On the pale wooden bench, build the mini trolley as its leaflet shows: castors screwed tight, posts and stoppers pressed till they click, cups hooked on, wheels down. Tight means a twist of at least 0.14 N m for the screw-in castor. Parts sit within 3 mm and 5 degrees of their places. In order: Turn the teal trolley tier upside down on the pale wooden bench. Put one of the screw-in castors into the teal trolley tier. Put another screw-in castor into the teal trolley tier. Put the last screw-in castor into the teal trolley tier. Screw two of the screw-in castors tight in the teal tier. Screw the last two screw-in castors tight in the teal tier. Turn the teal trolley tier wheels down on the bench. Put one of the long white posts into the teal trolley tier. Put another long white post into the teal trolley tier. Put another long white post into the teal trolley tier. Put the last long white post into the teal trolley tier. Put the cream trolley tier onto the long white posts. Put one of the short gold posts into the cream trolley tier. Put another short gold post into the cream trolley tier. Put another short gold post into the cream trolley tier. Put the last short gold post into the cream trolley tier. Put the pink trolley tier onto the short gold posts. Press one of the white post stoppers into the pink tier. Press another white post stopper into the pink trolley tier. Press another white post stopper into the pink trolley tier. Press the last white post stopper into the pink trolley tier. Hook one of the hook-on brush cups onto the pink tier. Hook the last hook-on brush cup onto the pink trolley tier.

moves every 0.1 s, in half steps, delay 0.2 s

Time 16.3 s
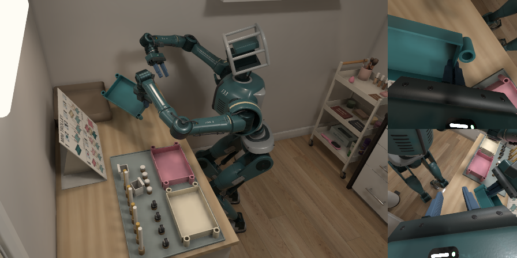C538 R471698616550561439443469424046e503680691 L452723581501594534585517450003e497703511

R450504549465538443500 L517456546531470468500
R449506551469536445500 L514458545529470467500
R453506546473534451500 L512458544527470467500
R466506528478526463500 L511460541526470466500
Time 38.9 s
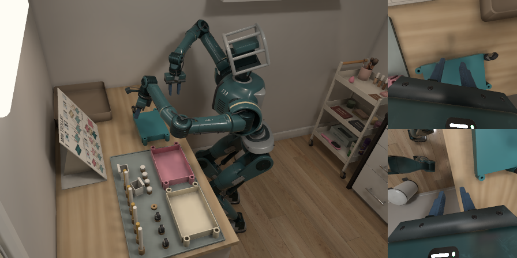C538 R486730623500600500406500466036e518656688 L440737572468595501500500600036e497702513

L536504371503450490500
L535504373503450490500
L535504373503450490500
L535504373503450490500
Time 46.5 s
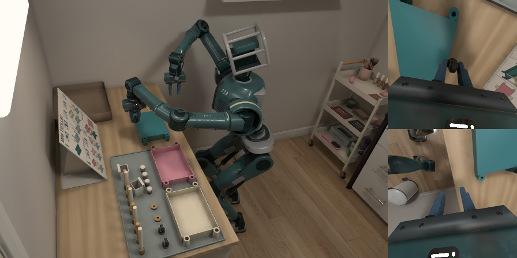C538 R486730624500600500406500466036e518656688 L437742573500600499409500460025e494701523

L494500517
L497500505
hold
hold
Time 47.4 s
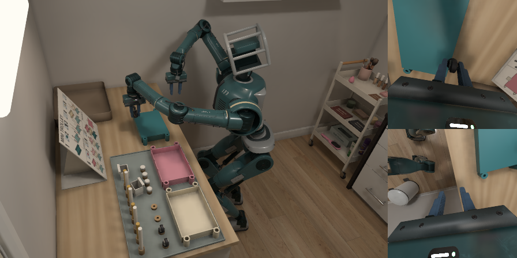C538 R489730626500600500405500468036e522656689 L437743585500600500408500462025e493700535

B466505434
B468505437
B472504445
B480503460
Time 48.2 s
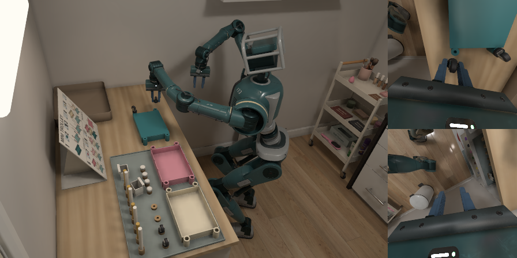C538 R521730646499600500400499496036e571656698 L460742621500600500401500489025e500700559

hold
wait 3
L501502498
L499508497
L499514497
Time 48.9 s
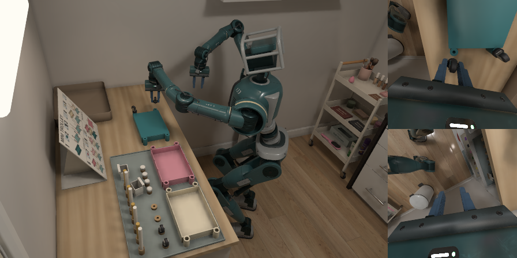C538 R520730646500600500400500495036e571656698 L459742620500600500401500488025e500700559

L499520497
L499520497500498500500
L498518499
L500514500
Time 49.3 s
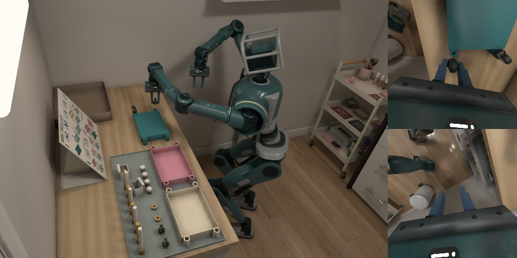C538 R520730646500600500400500495036e571656698 L459745620500600500401500489025e500701558

L500508500
hold
hold
hold
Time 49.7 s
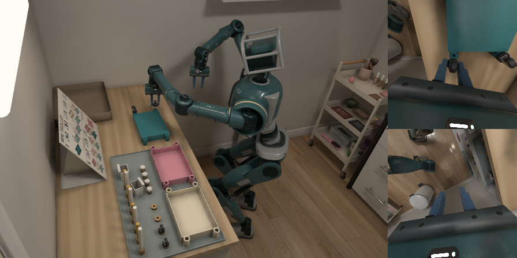C538 R520730646500600500400500495036e571656698 L459748620500600500401500488025e499703557

hold
L500502496
L500506491
L500508487
L501508489
L501506494
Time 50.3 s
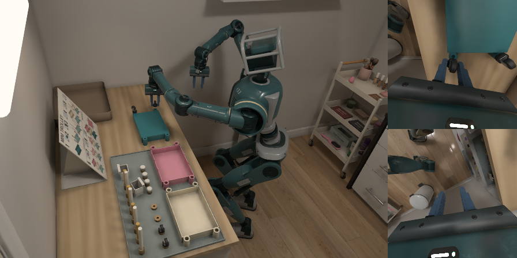C538 R520730646500600500400500495036e571656698 L459748619500600500401500488025e499703556

L499506497
L500508500
L500510500
L500510500
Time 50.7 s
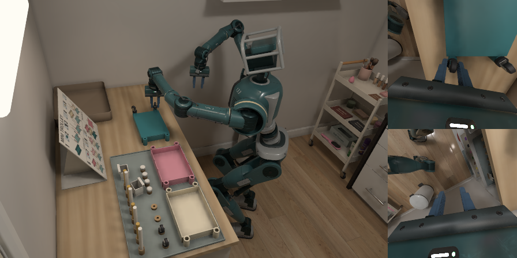C538 R520730646500600500400500495036e571656698 L459750617500600500401500488025e499704554

L500508500
L500508500
hold
L500504500
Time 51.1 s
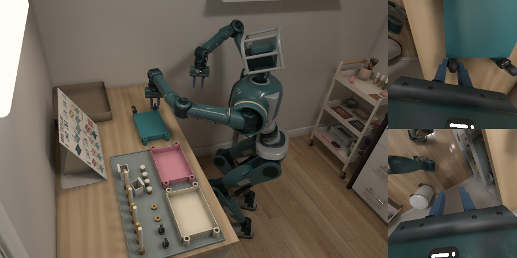C538 R520730646500600500400500495036e571656698 L459752617500600500401500488025e499705554

hold
hold
L500504500500522500500
L500504500500558500500
L500504500500586500500
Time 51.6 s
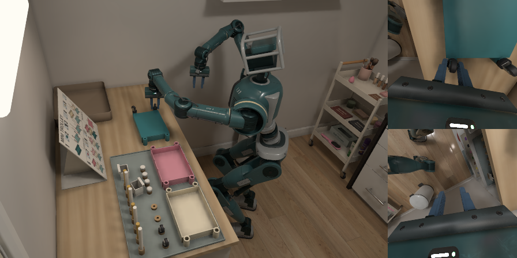C538 R520730646500600500400500495036e571656698 L459752617500600500401500489025e499705554

L500506500499596502500
L500506500499598502500
L500504500499598502500
L500504500499598502500
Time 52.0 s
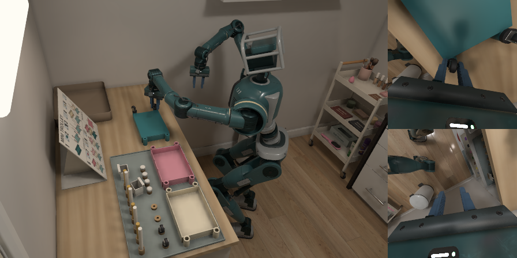C538 R520730646500600500400500495036e571656698 L459752617500600500411500546025e499705554

L500506500501600503500
L500506500501598503500
L500504500501598503500
L499504502499598502500
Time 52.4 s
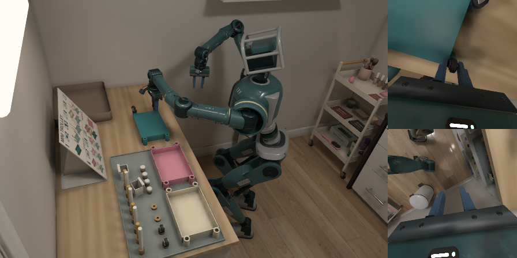C538 R520730646500600500400500495036e571656698 L459752617500600500462500592025e499705554

L499504502499600502500
L499504502499598502500
L500504500499598502500
L500504500499598502500
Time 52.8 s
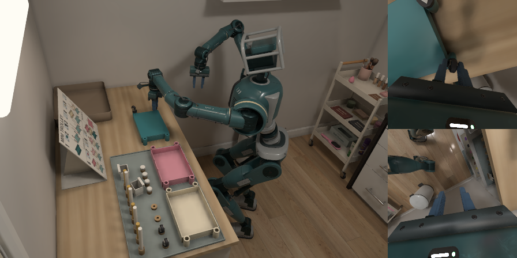C538 R520730646500600500400500495036e571656698 L459752617500600500530500595025e499705554

L500504500499600502500
L500506500499600502500
L500504500499598502500
L500504500499598502500
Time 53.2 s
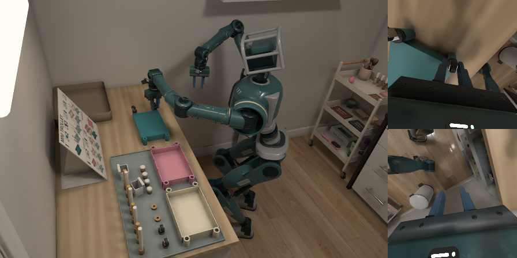C538 R520730646500600500400500495036e571656698 L459752617500600500584500554025e499704554

L500504500499598502500
L500504500501598503500
L500504500501598503500
L500504500499598502500
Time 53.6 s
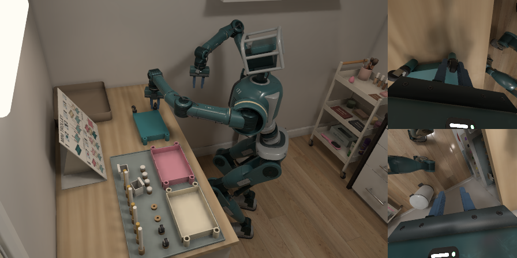C538 R520730646500600500400500495036e571656698 L459752617500600500599500488025e499704554

L500504500499598502500
L500506500499598502500
L500506500501598503500
L500504500501598503500
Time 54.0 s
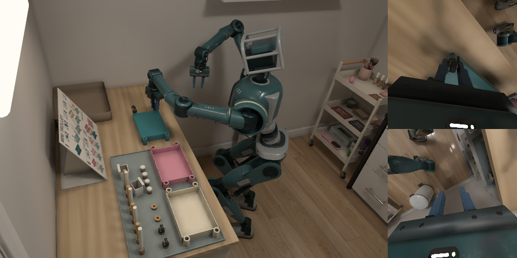C538 R520730646500600500400500495036e571656698 L459752617500600500569500427025e499704554

L500504500499598502500
L500506500499598502500
L500506500499598502500
L500506500500598500500
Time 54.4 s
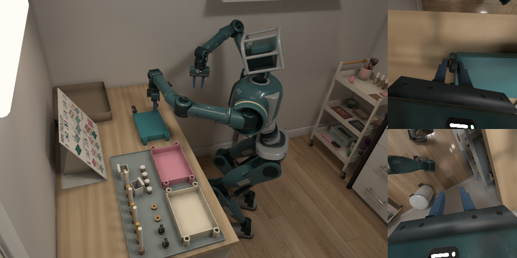C538 R520730646500600500400500495036e571656698 L459752617500600500506500400025e499704554

L500506500500584500500
L500504500499548502500
hold
hold
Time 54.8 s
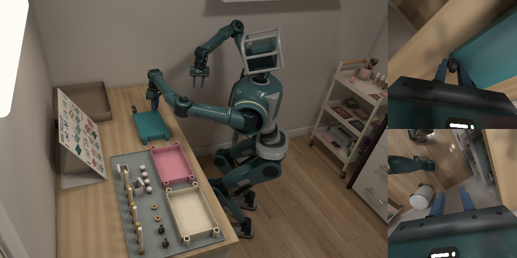C538 R520730646500600500400500495036e571656698 L459753617500600500447500415025e499704554

L500506500500500500511
hold
hold
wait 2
L500504500
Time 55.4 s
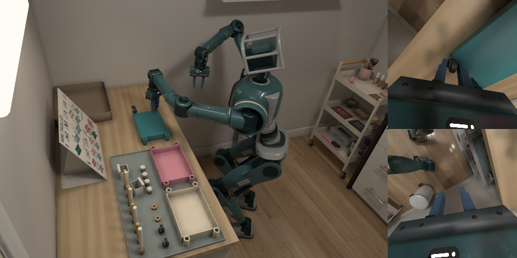C538 R520730646500600500400500495036e571656698 L459753617500600500445500417025e499704554

hold
hold
hold
L498490499
L500480500
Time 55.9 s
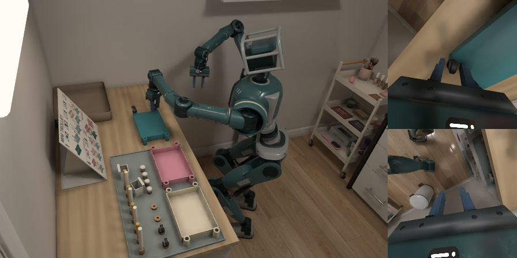C538 R520730646500600500400500495036e571656698 L459753617500600500445500417036e499704554

L500462500
L501448498500498500500
L498440486500488500500
L496446471500474500500
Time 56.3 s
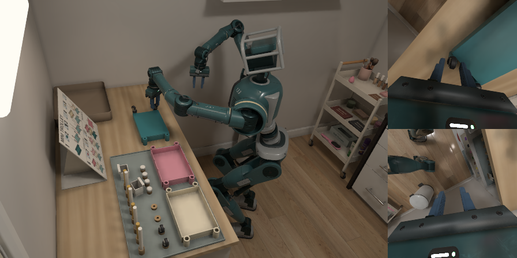C538 R520730646500600500400500495036e571656698 L459748617500600500445500417036e499702554

L492462452500452500500
L490478433499434497500
L487492418499420497500
L486500411501412498500
